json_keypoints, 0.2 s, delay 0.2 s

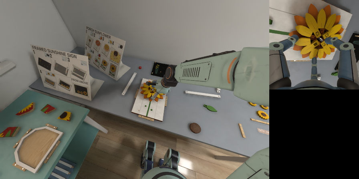R 424 199 53, 21 20 -96, 95 -27 15, 86, tips 0 -56 147, 36 21 146, -47 28 147. Base. Camera 58 233 574, 53 18 -83, 32 -95 0
{"arm": {"points": [399.4, 175.0, 168.2, 374.2, 213.3, 45.3, 474.7, 184.4, 61.2], "thumb": [0.0, -56.1, 146.8], "index": [36.1, 21.2, 146.4], "middle": [-47.0, 27.9, 146.6]}, "base": [0.0, 0.0, 0.000]}

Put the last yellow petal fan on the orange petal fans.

{"arm": {"points": [399.6, 174.6, 165.9, 382.2, 210.6, 44.3, 467.2, 186.2, 57.8], "thumb": [1.0, -44.1, 145.8], "index": [30.1, 17.2, 144.4], "middle": [-34.0, 14.9, 144.6]}}
